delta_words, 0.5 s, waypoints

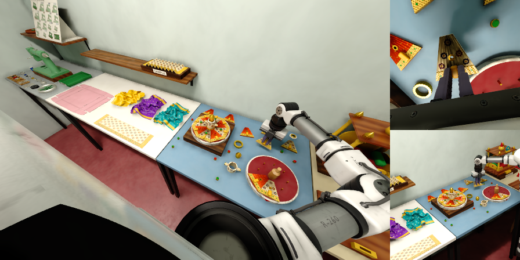R 391 577 434, 0 100 1, 72 0 -69, 13. Base. Camera 1450, 0 74 67, 100 0 0

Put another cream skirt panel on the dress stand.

R left 64 up 16 near 66 cw 44 tipleft 1 close 13 B500500500
